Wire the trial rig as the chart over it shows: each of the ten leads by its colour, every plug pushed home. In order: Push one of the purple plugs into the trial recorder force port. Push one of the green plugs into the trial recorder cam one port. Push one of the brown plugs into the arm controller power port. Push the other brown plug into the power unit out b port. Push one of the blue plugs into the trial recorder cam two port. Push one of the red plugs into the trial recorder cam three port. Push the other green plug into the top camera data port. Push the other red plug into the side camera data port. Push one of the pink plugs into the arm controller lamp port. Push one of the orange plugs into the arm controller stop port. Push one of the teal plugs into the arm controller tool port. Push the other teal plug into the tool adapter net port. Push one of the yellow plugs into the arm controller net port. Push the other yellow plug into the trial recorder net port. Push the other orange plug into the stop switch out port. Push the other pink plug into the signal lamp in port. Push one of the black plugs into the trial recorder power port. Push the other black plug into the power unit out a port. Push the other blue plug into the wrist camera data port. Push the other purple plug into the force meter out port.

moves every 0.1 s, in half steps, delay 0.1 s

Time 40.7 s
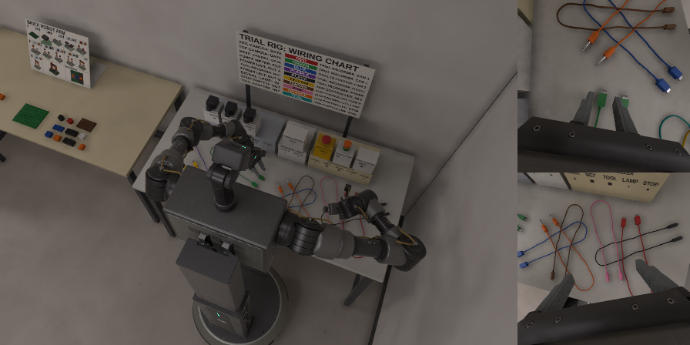C561 R580916429498593537600500506110e622844357 L496953494540587470439500421034e422857492

hold
hold
L498526499500502500500
L496548498
L498552495500502500500
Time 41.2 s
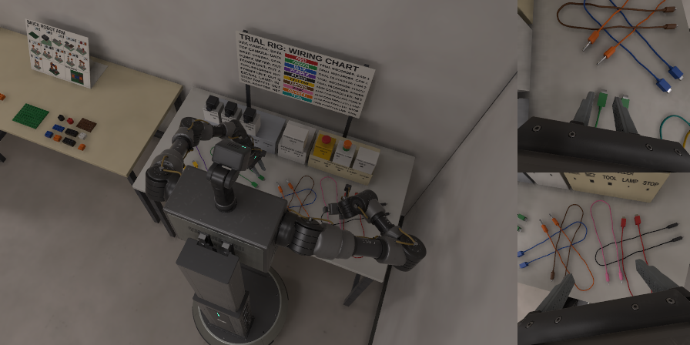C561 R580916429498593537600500506110e622844357 L496956494540587469439500421034e425860490

L500536500500502500500
L501522498
L499512502
hold
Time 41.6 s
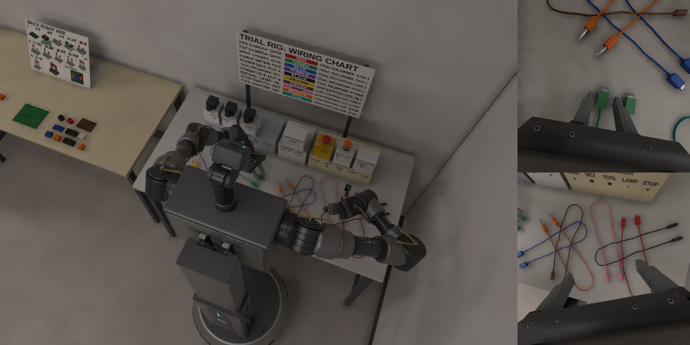C561 R581916429498593537600500506110e622844357 L496963493539586469438500422034e428863488

hold
L500500500
L500500500500500500466
hold
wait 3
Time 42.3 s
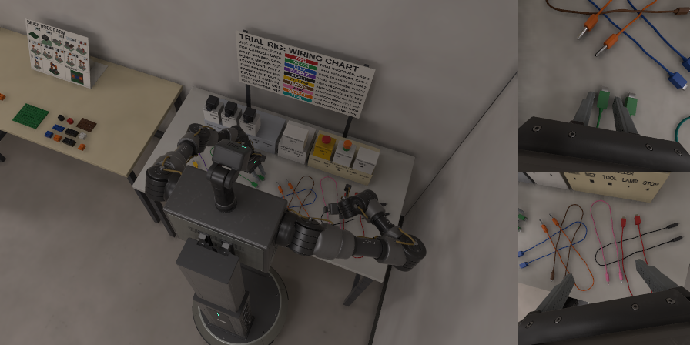C561 R581916429498593537600500506110e622844357 L496963493539586469438500422034e428863487

hold
hold
hold
L498488504500496500500
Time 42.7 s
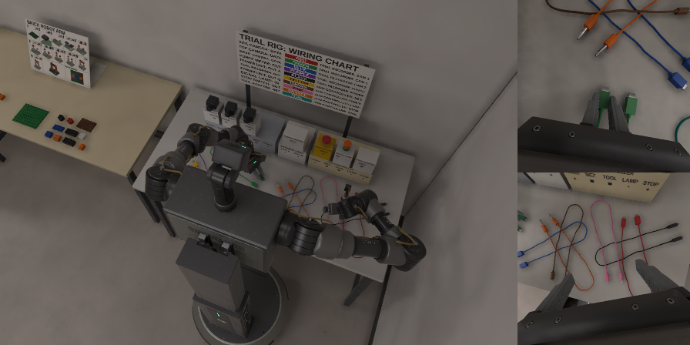C561 R581916429498593537600500506110e622844357 L496963493539586469438500422017e428863487

L493466508500490500500e463478521
L485438515500480500500
L474418522500470500500
L463404530500464500500
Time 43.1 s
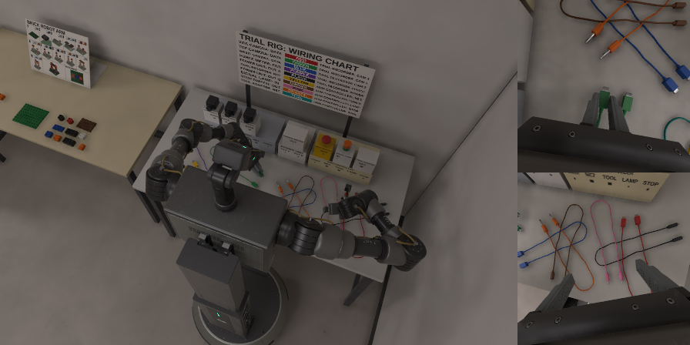C561 R581916430498593537600500506110e622844357 L494955496542587473446500416017e421859491

L457398533498462499500
L454396534498460499500
L451394535498460499500
L449398536500460500500e417444507
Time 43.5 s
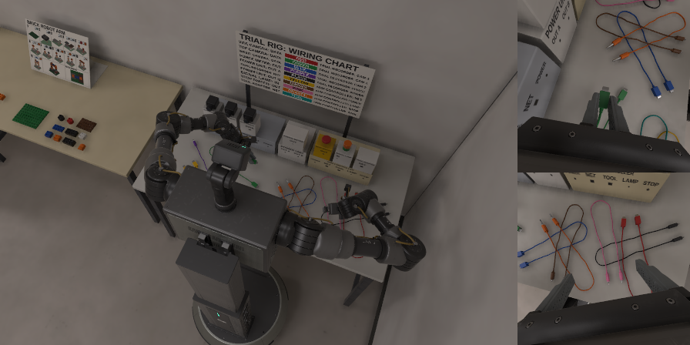C561 R580916429498593537600500506110e622844357 L484931503548587488475500403017e395849495

L448400537500460500500
L445420538498460499500
L442458539498462499500
L439492542500460500500
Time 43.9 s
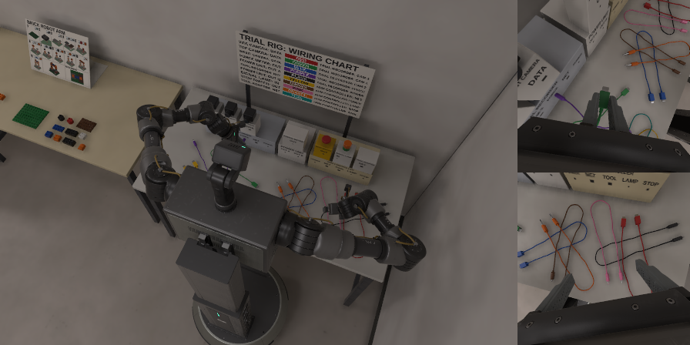C561 R581916429498593537600500506110e622844357 L474916510550586500500500400017e383841495

L439516542500460500500
L439530542500460500500
L437538541500462500500
L437542541500462500500
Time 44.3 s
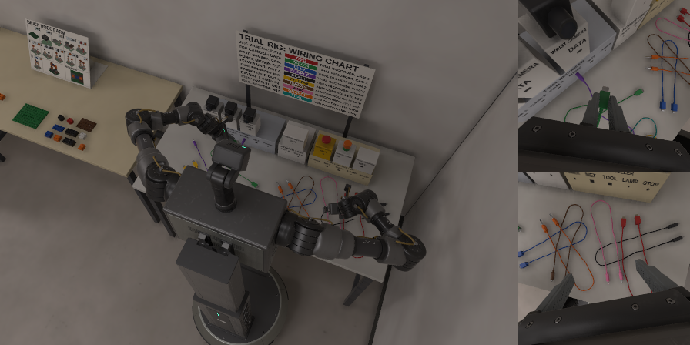C561 R580916429498593537600500506110e622844357 L460920520548587515531500405017e371842489

L434544541500460500500
L437544541500460500500
L436546542502460501500e478514481
L436548542502460501500e484514484
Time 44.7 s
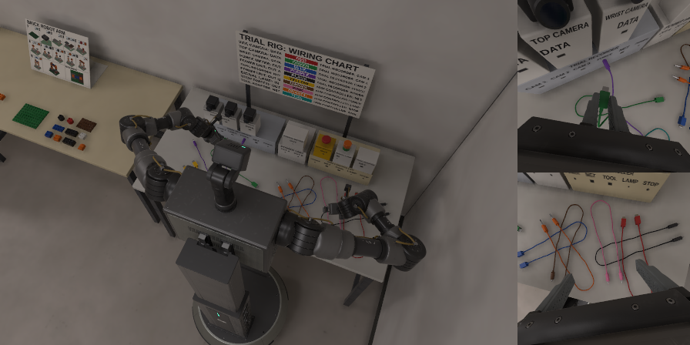C561 R580916429498593537600500506110e622844357 L448928528542587526554499416017e366845486

L437548541500460500500e488518484
L438548543500460500500e494522485
L442548544500460500500e501522489
L447546546500460500500
